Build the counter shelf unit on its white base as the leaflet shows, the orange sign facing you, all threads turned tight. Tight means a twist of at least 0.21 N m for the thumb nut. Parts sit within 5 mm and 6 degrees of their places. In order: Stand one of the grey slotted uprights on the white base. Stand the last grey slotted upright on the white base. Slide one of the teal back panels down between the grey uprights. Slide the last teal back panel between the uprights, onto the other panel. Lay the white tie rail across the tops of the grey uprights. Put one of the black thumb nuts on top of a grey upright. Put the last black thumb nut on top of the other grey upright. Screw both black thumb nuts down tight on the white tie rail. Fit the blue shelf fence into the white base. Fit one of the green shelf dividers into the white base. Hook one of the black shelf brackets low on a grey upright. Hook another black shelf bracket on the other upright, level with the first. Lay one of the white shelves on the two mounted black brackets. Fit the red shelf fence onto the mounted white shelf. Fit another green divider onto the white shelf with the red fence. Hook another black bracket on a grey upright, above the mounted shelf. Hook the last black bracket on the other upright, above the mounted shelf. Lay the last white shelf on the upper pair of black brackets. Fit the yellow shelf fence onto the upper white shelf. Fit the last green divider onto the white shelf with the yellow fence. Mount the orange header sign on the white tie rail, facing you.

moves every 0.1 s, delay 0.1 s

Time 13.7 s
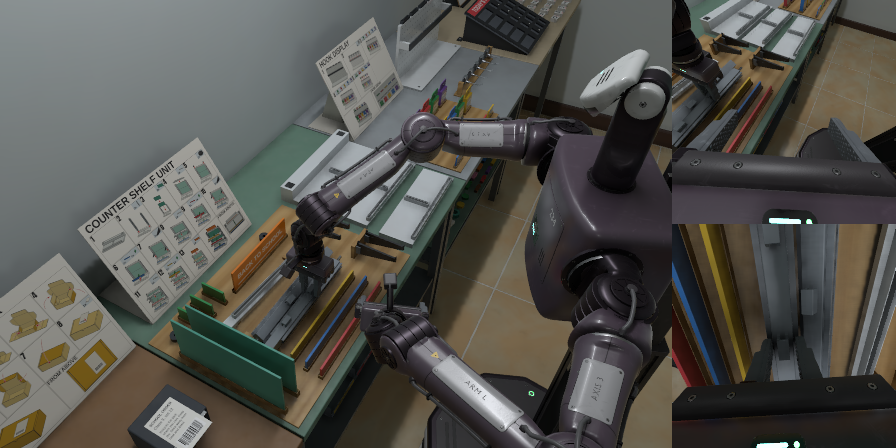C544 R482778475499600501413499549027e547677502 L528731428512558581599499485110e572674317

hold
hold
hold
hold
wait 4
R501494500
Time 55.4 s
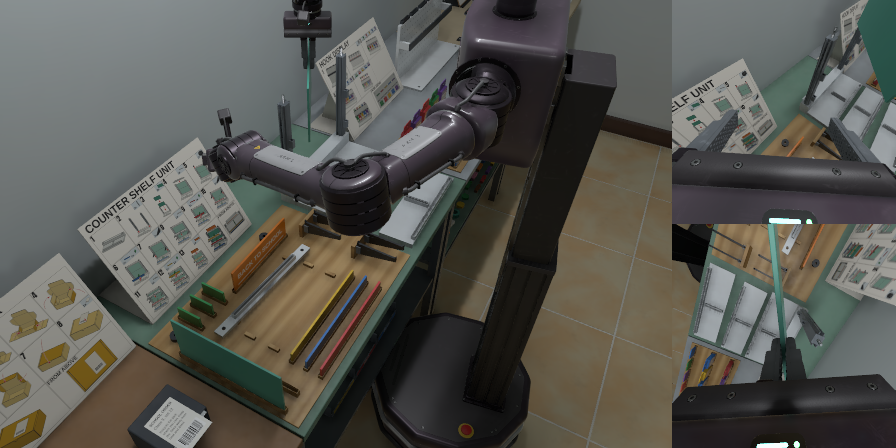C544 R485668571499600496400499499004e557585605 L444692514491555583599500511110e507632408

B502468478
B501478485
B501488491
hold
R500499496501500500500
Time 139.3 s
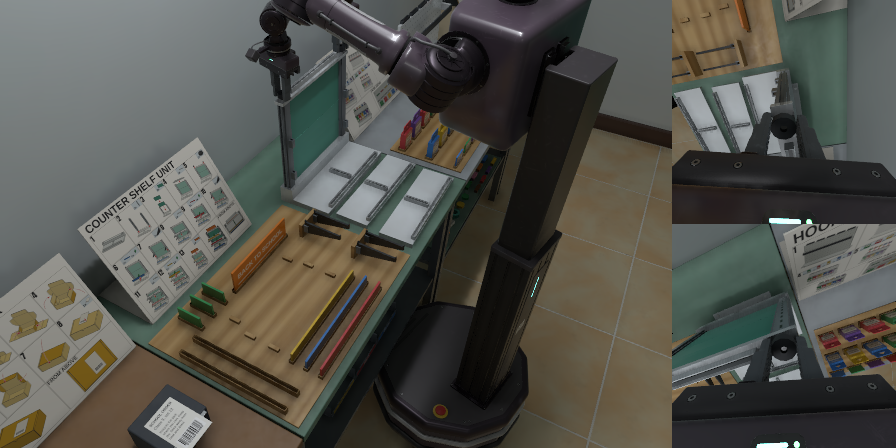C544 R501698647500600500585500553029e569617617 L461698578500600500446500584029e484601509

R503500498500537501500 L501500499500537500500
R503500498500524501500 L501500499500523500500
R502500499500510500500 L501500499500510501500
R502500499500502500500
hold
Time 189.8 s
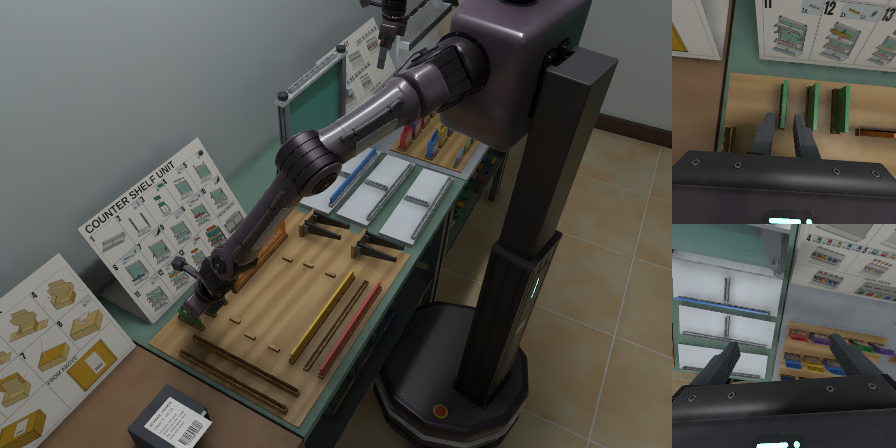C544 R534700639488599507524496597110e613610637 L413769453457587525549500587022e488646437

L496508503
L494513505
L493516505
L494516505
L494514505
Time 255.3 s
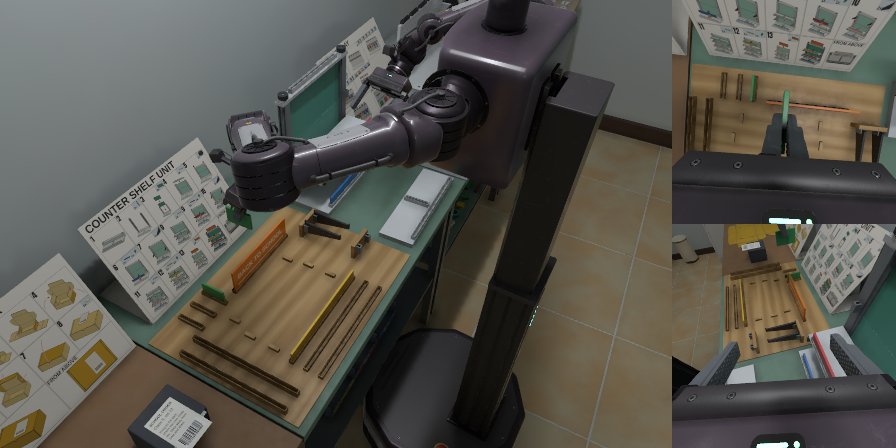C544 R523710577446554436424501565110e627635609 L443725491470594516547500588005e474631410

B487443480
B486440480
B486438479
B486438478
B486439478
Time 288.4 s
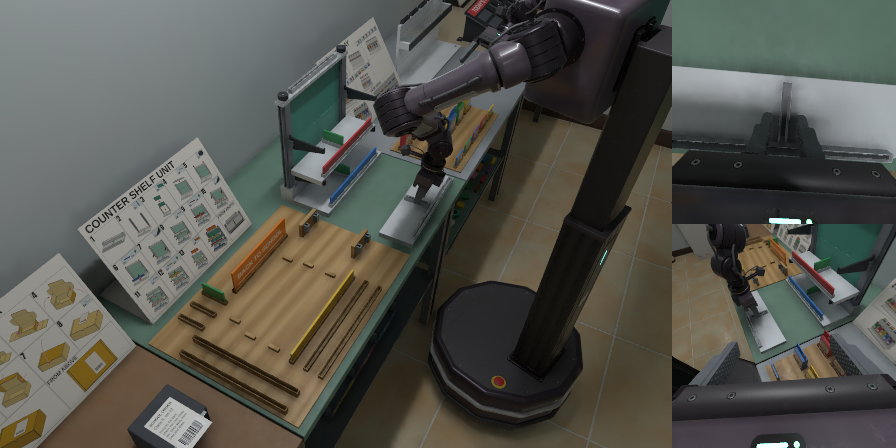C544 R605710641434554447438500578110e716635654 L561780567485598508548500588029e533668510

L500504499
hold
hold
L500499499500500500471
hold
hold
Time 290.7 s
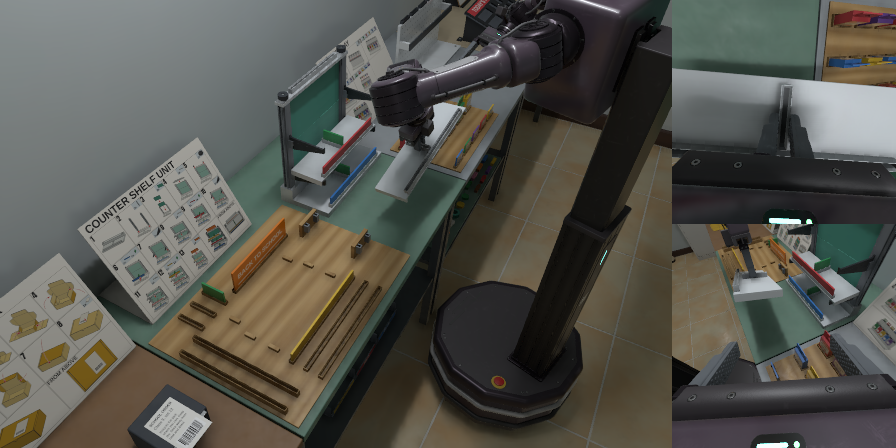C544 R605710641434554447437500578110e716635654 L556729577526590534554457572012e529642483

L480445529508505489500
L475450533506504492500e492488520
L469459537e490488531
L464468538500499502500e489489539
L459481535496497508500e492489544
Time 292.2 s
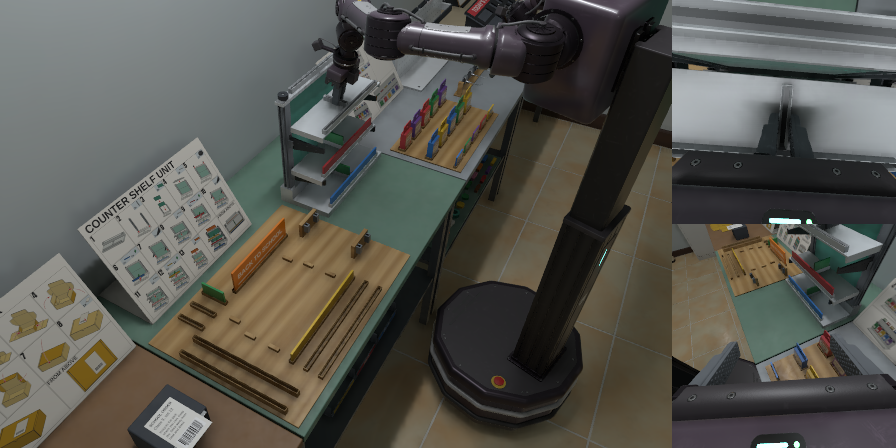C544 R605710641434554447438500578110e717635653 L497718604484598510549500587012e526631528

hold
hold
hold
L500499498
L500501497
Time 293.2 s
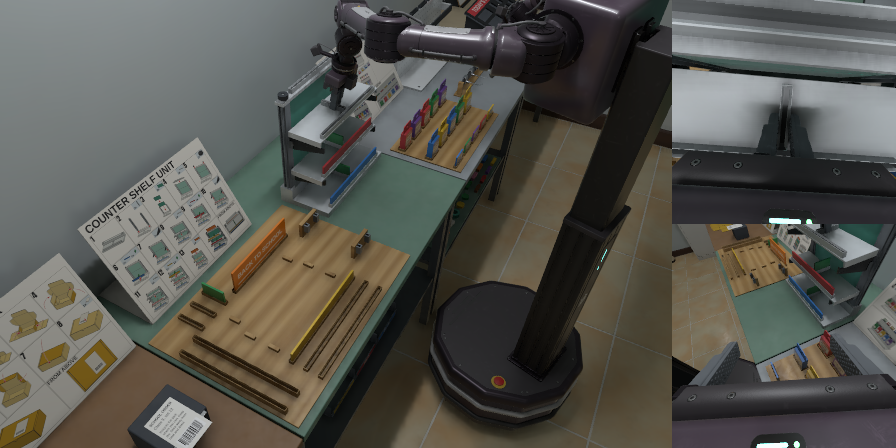C544 R605710641434554447437500578110e716635653 L496722603483598510549500587012e526633527

L500504498
L501504498e501500507
L501504499
L501503500
L501504499
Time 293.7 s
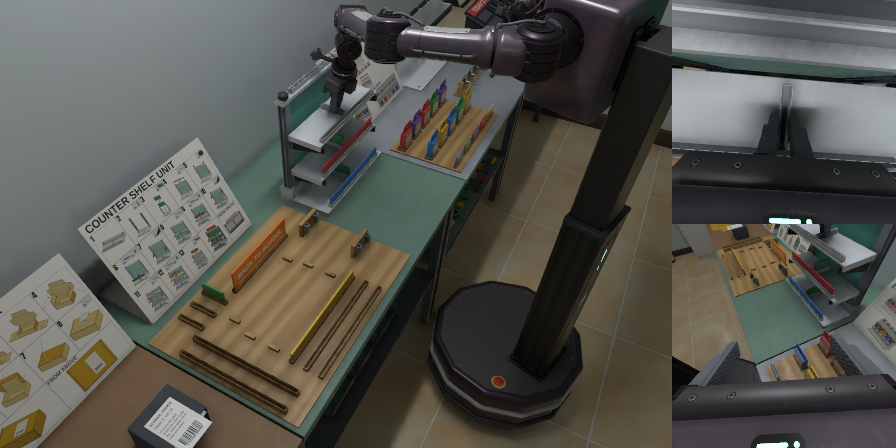C544 R605710641434554447437500578110e716635654 L496725603483598510549500587012e526633528

L500503499
L500502499
L500500500
hold
hold
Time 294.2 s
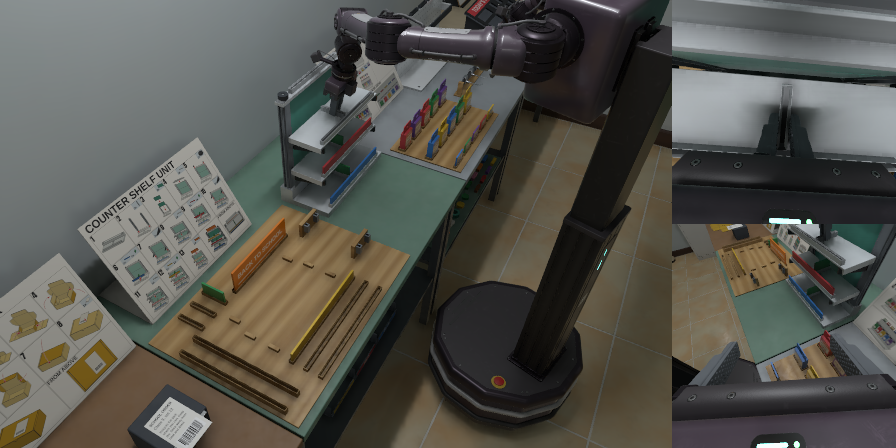C544 R605710641434554447437500578110e716635654 L496726604483598510549500587012e527634529

L500500500500500501516
hold
hold
hold
hold
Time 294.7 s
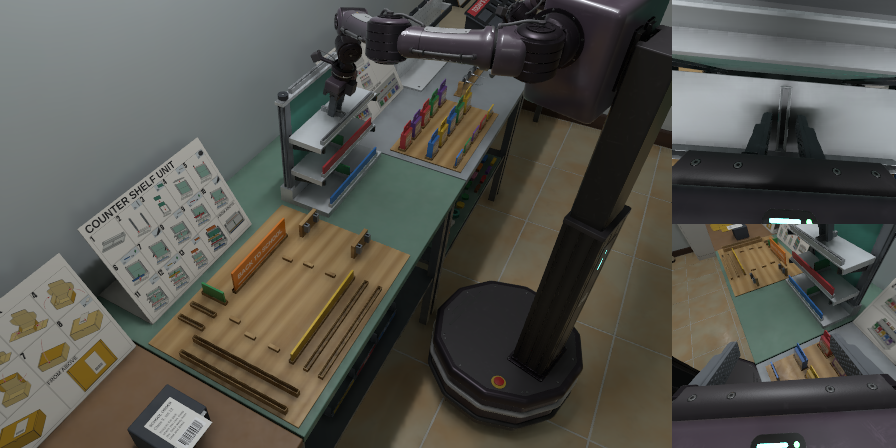C544 R605710641434554447438501578110e716635654 L496726604482598510549501587028e527634529

L502495497
L503489496
L504482496
L505476495
L508476490501502499500
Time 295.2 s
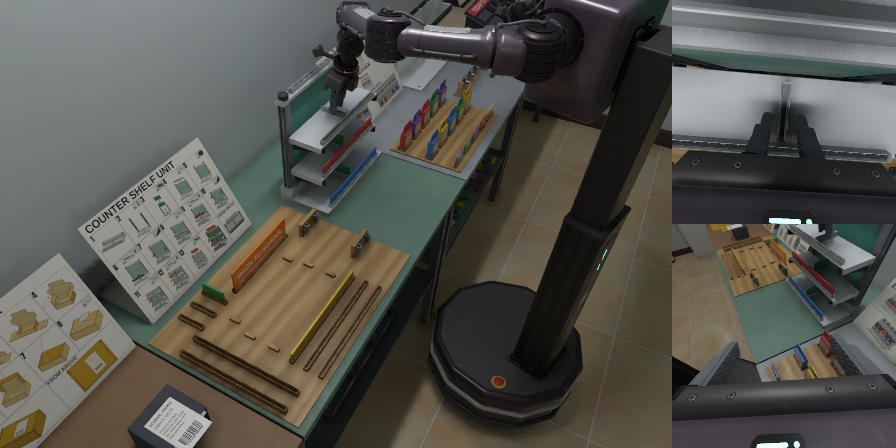C544 R605710641434554447438500578110e716635654 L498719603482598510549500587028e526631527

L512481483501504499500
L516488472500508499500
L519496462499513498500e496493465
L521506454498519498500e498497459
Re497501501 L521515449497523499500
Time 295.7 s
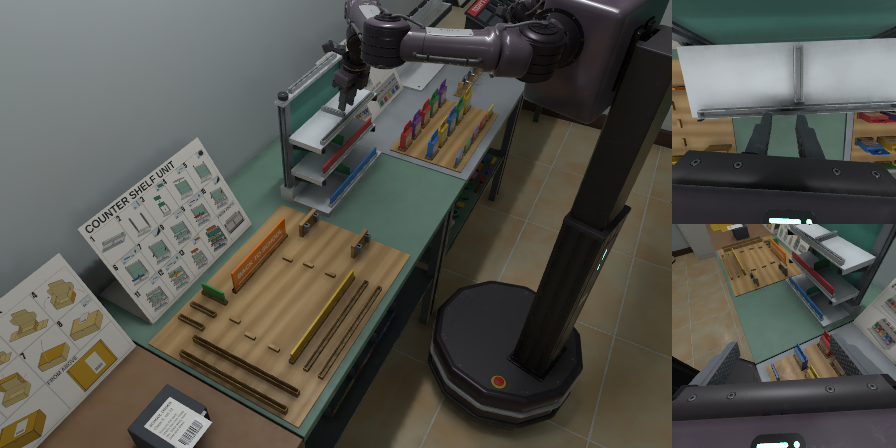C544 R605710641434554447437500578110e716635654 L507715587486598512566500575028e524628507

L519523449497524499500
L516527452496524499500
L514533452495524500500
L512535455495525500500
L511537456494523500500
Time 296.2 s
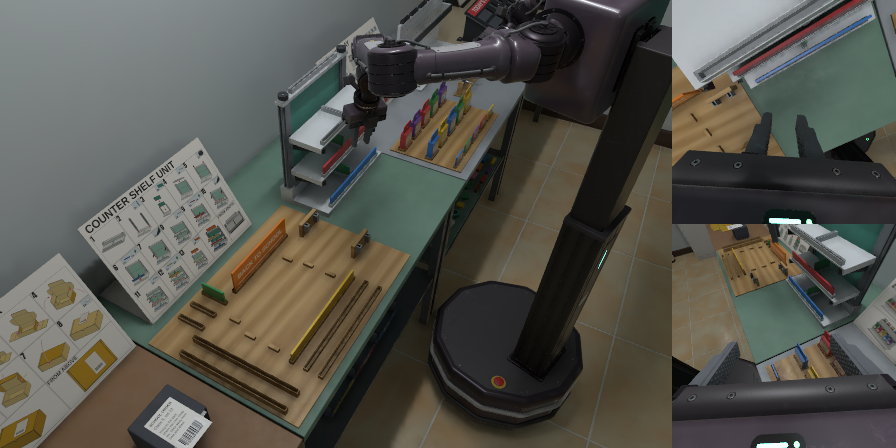C544 R605710641434554447437500578110e716635654 L515731561492599509593504537028e527632487

L511538458494520500500
L510536464496516501500
L508531471497510501500
L505521480498505500500
L503513488
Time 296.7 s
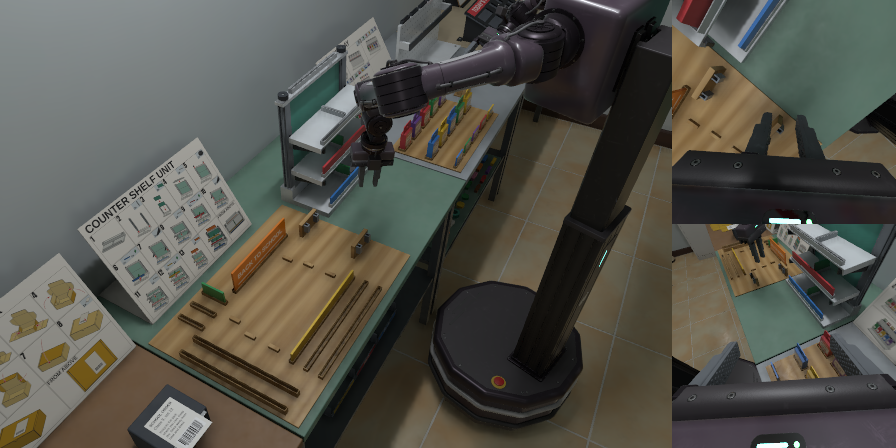C544 R605710641434554447437500578110e716635654 L520749543493600504599506512028e530637480

L502506493
hold
hold
hold
B500502500
B501509500
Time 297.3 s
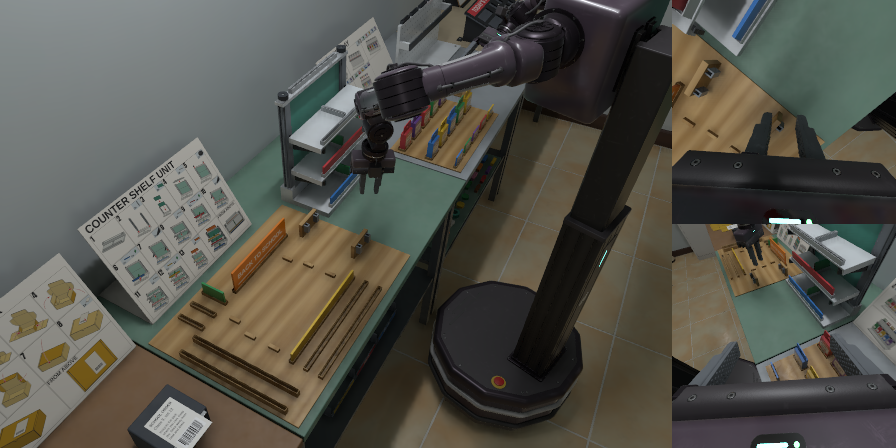C544 R605710641434554447437500578110e716635654 L520751542494600503599506512028e530637479

B502520500
B502531500
B503541500
B504550500
B504555499
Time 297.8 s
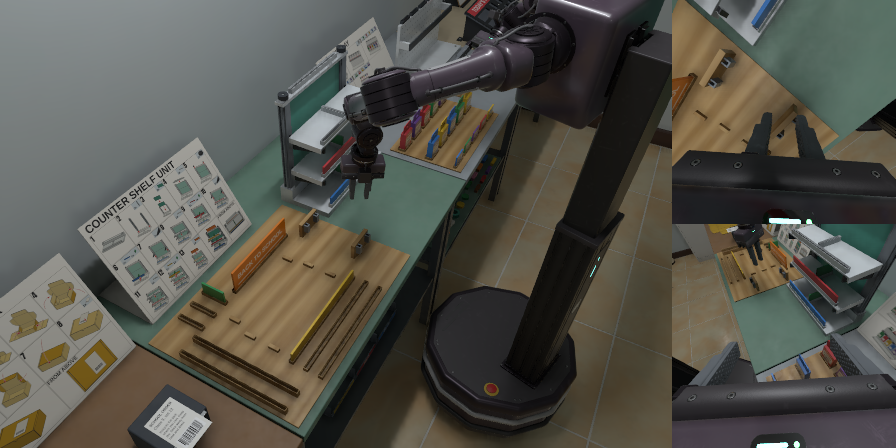C544 R596710633434554447438501578110e706635645 L511750534493600503599506512028e521637470

B504558499
B504557500
B504555500
B504551500
B503544499
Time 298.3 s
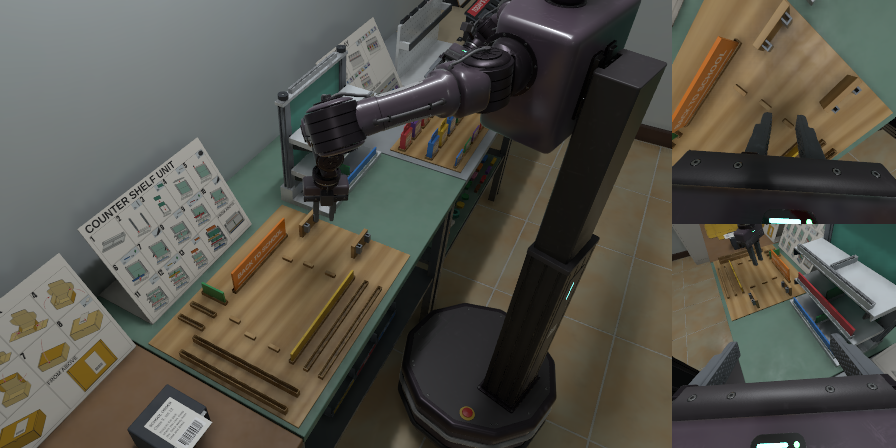C544 R570710609434554447438500578110e680635620 L485751510494600504599506511028e493637446

B502535500
B502524500
B501513500
hold
hold
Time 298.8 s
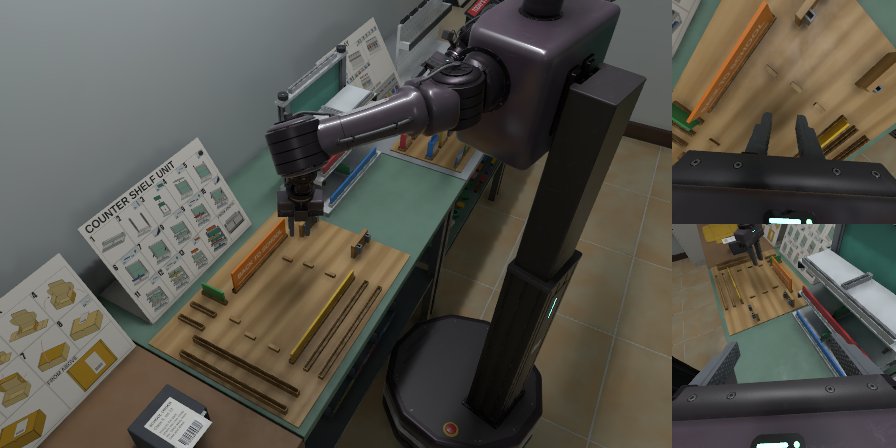C544 R559710599434554447438500578110e671635612 L475751500494600504599506511028e484637438

hold
hold
hold
hold
hold
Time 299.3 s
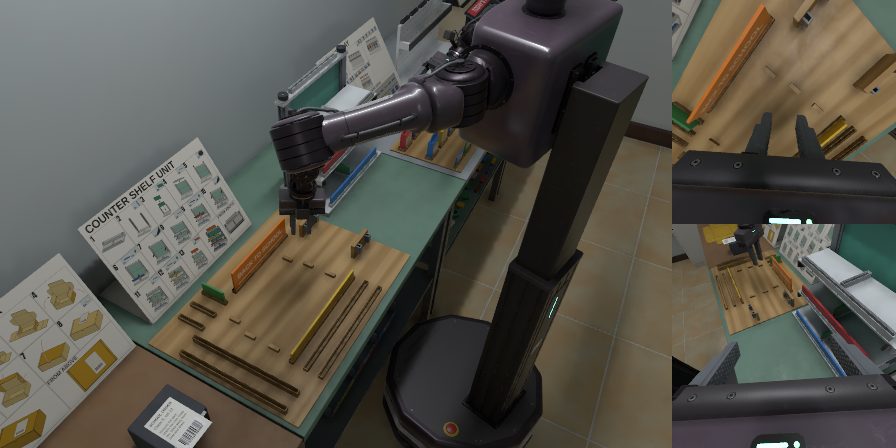C544 R560710600434554447438500578110e671635613 L475750501493600503599506511028e485637438

hold
hold
L503502495
L504505487500502500500
L507510477500506500500
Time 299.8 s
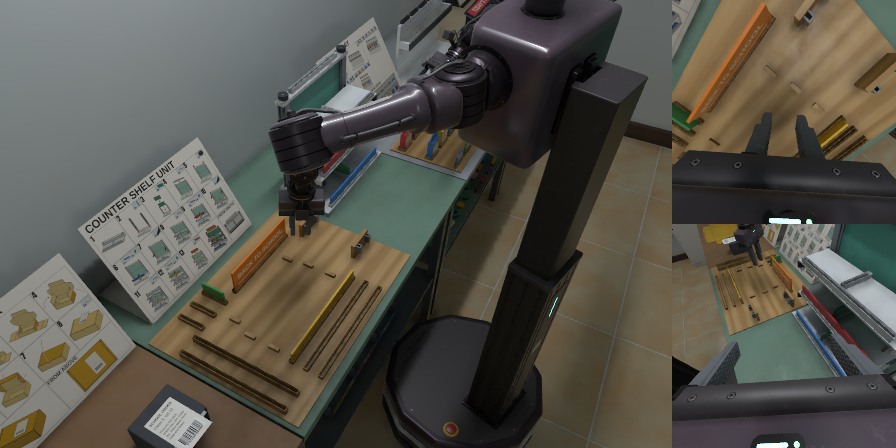C544 R560710600434554447438500578110e671635612 L475751500494600503599506511028e485637438

L510515468500510500494
L515520460500517499500
L518522455499524498500
L519523453498527498500
L518522455497527498500
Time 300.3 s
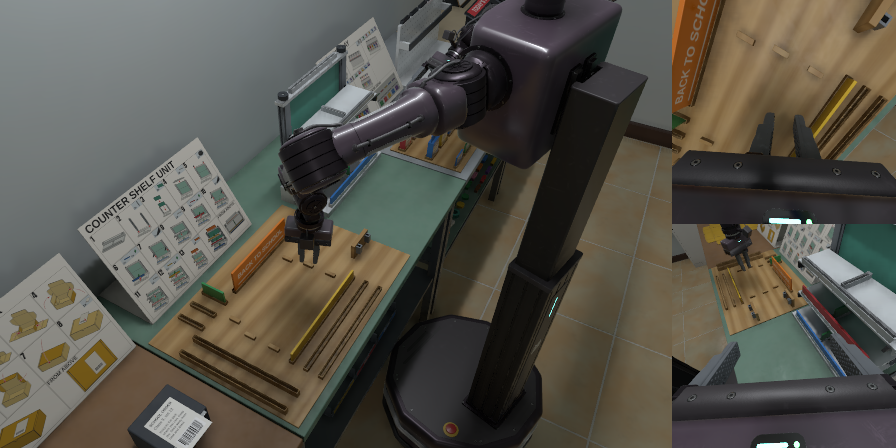C544 R560710600434554447438500578110e671635612 L482760482496600504599504485022e491638426

L516519460497522499500
L514516466498515499500
L511511476499508499500
L506506485500503500500
L503502492500501500500
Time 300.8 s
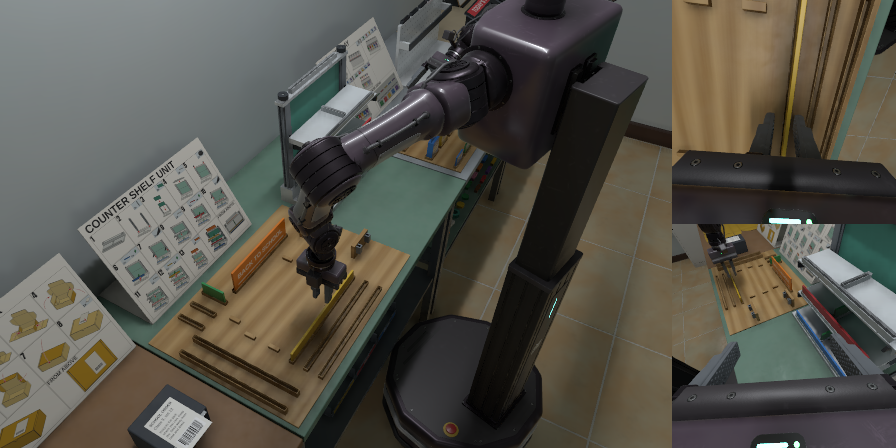C544 R560710600434554447438500578110e671635613 L490770462500600500588500452022e496638420

hold
L501500500
hold
hold
L501505500
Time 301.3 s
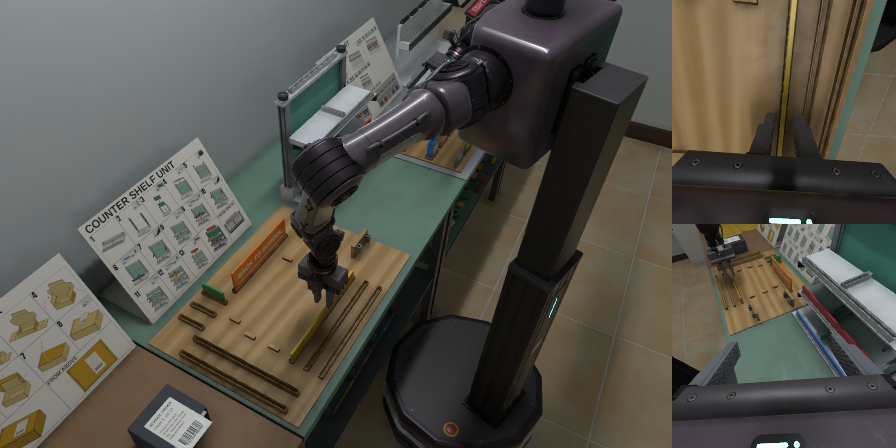C544 R560710600434554447438500578110e671635613 L491771461500600500587500451022e496638420

L500512500
L500517500e493512512
L500519500e495514510
L502516499
L501510500
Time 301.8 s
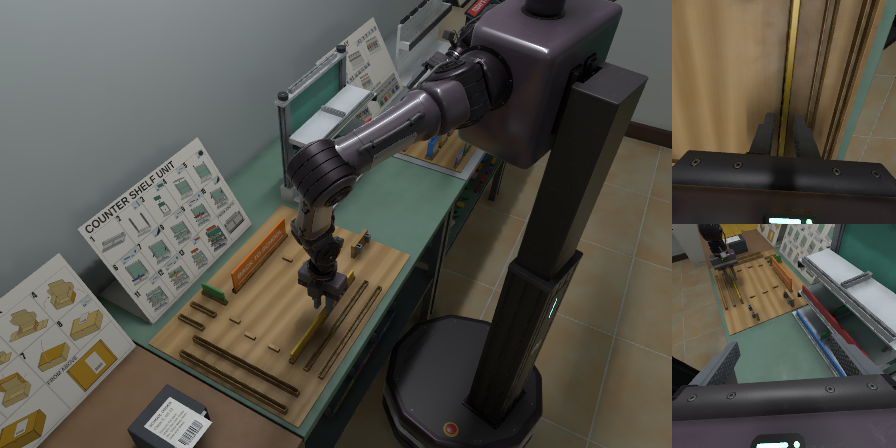C544 R560710600434554447438500578110e671635613 L491778461500600500587500451022e493642424

hold
L500500499
L500499499500500500478
hold
hold
hold
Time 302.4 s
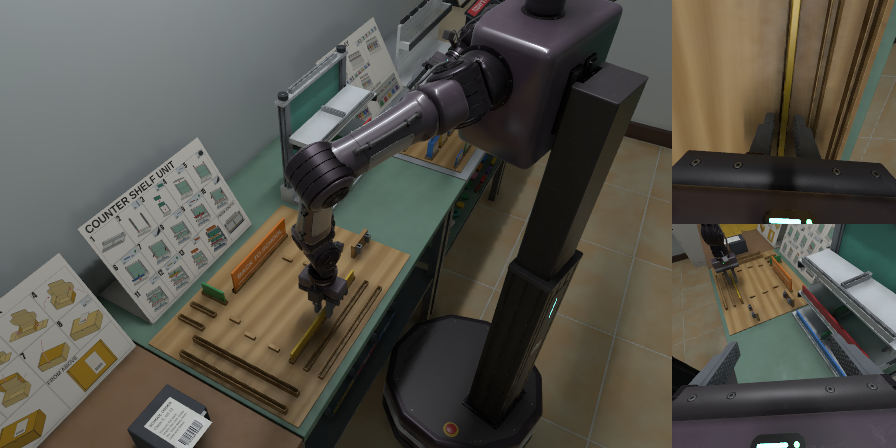C544 R560710600434554447438500578110e671635613 L491781461500600500587500451022e493644425

hold
hold
L501500500
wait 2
L501494500
L501488500
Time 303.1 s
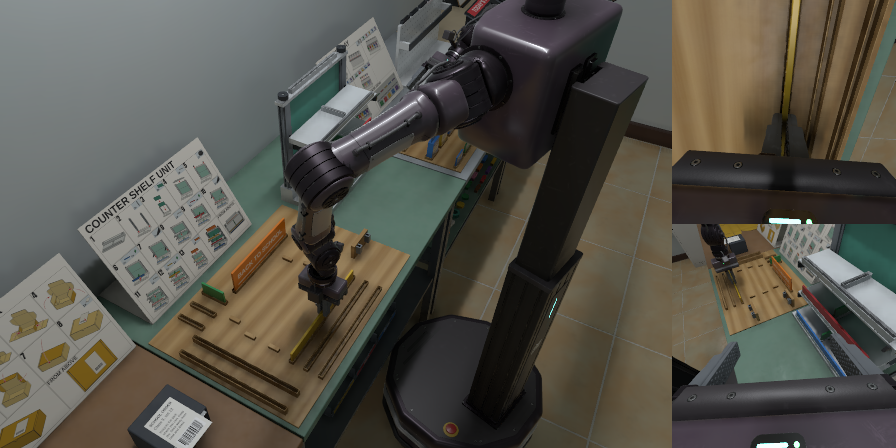C544 R560710600434554447438500578110e671635613 L491781461500600500587500451005e493644425

L501482500
L504478502
L508474509
L513471518
L517466528500501500500
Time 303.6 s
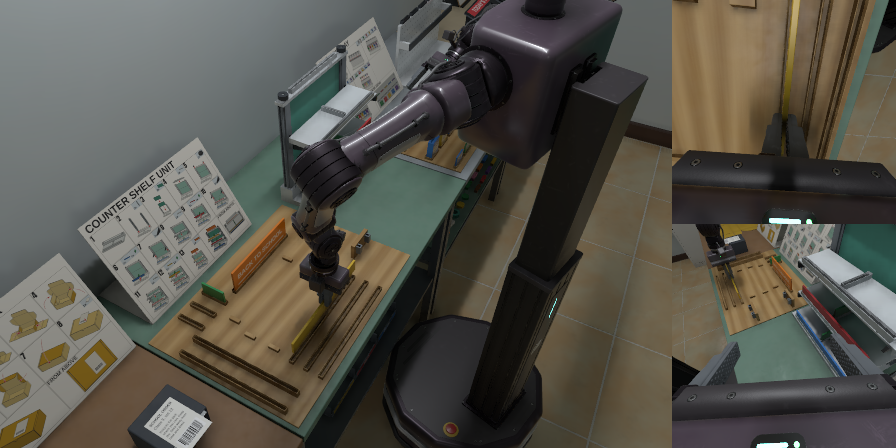C544 R560710599434554447438500578110e671635613 L493769464500600500587500451005e497638419

L519463537
L519462544
L517463547
L515464549500500500500
L514466550e476506540
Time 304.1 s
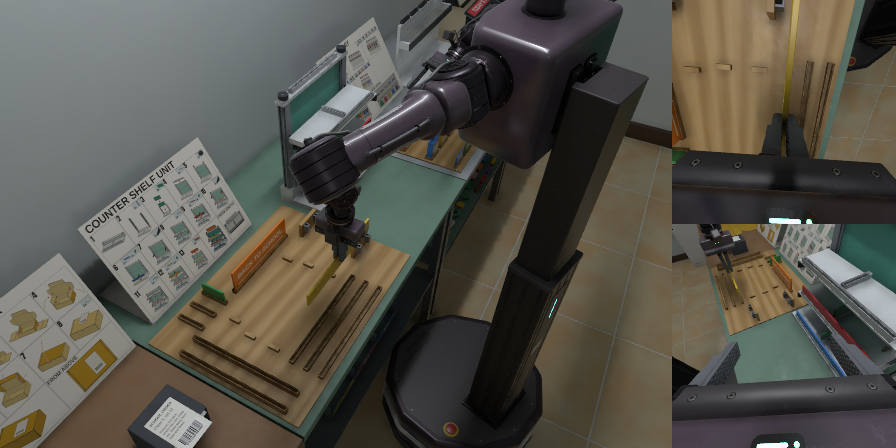C544 R560710600434554447438500578110e671635613 L502749486500600500587500450005e492639426

L512468552500501501500e474504548
L509469553e476501555
L508470554e479496557
L507471555501500500500e484486559
L506472556e489473563
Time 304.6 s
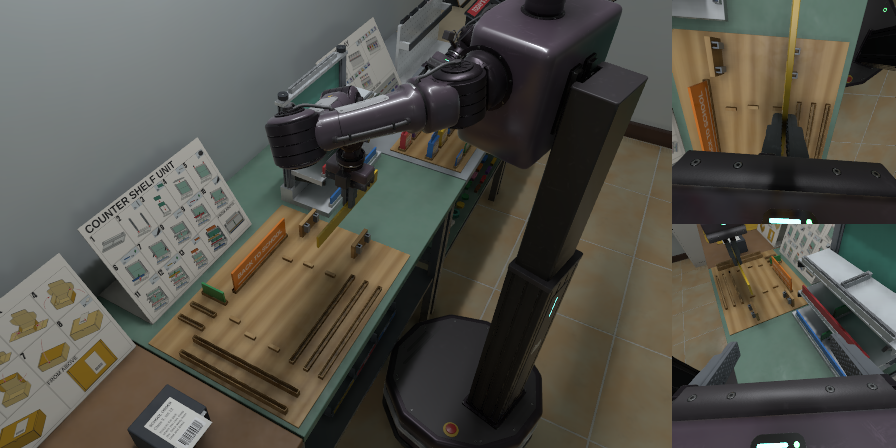C544 R560710600434554447438501578110e671635612 L506733513499600501586501449005e481639448

Re498501502 L504474555e496469564
L502475556e504469561
L502477557e509472556
L500479558e515475555
L499482559501500501500e519482553
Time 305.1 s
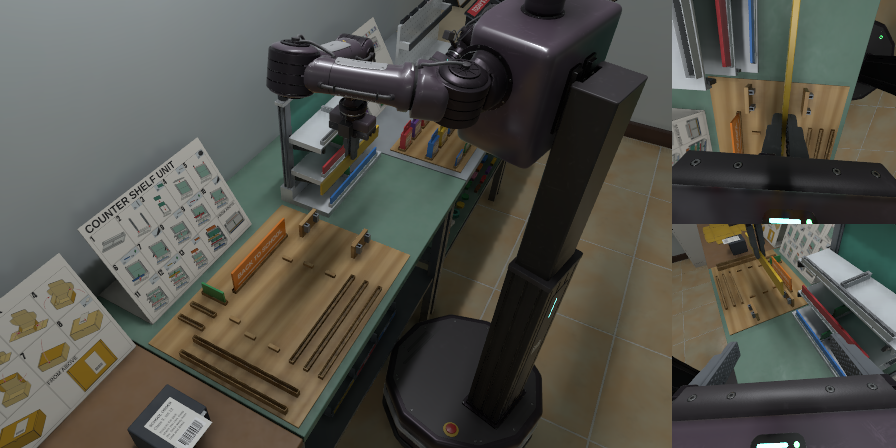C544 R560710600434554447438500578110e671635612 L508719545499600501586502449005e480623482

L499485559501499501500e522491551
L499488559e528489551
L499493559e533492551
L499499556
L501504547
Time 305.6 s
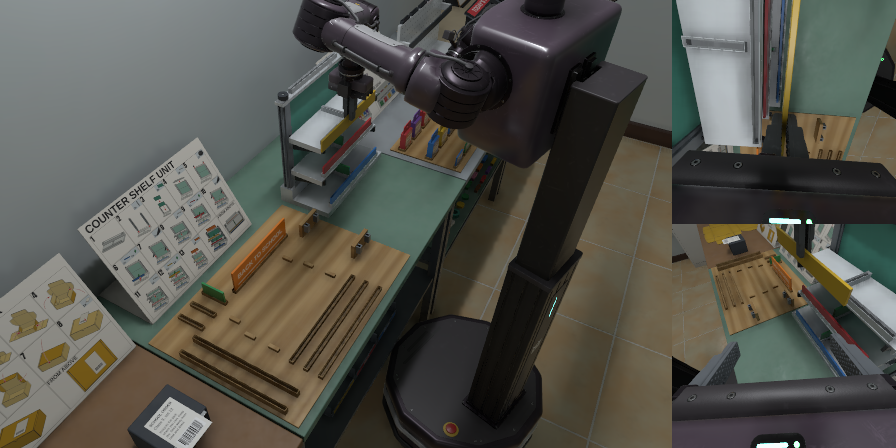C544 R560710600434554447438500578110e671635612 L507712582498600501587502450005e497617515

L501506536501499501500
L501505523
L501504512
L500502504500500500500
hold
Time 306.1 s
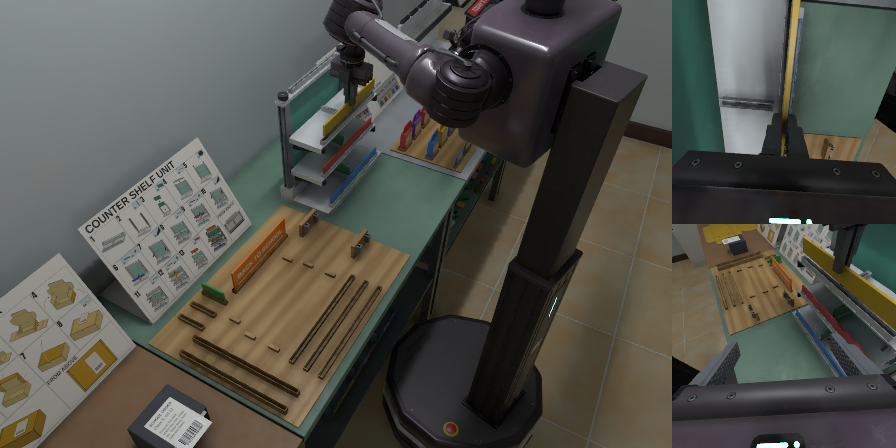C544 R560710600434554447438500578110e671635612 L507715598497600501587503451005e507621526

hold
hold
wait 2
L500499497
L500499496
hold
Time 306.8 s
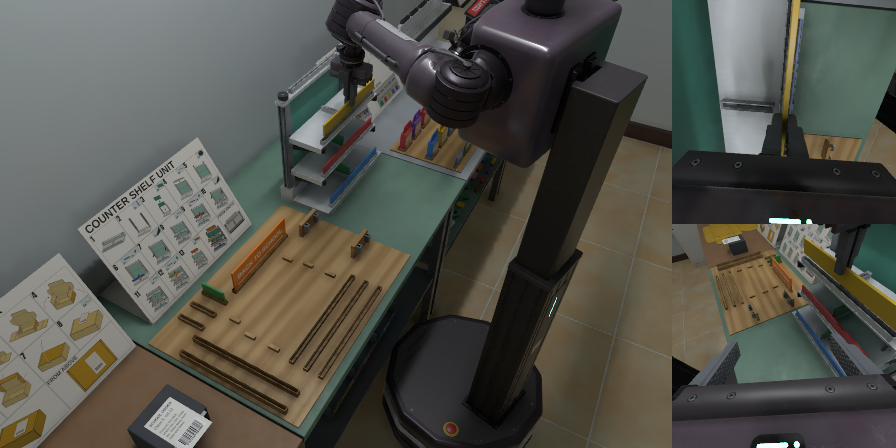C544 R560710600434554447438500578110e671635612 L507715598497600501587503451005e507621526

hold
L500499498
hold
L500500498
L500503497
L499505497
L499505497
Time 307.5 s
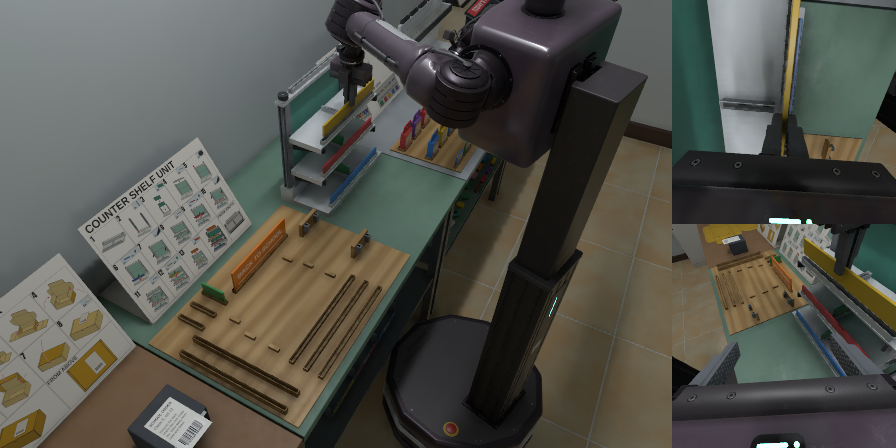C544 R560710600434554447438500578110e671635612 L507716598497600501587503451005e507622526

L500504498
L500504498
L500504498
L500505498
L500505498
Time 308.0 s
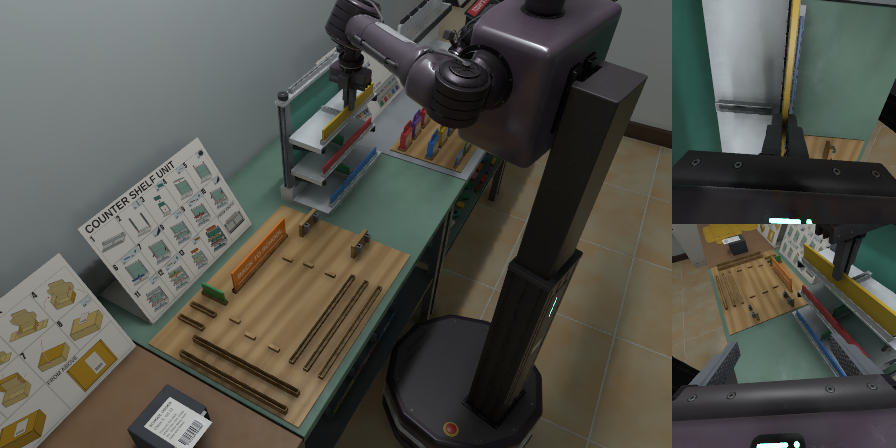C544 R560710600434554447438500578110e671635612 L507719597497600501587503451005e507624526

L500505498
L500504498
L500502499
hold
L499500499
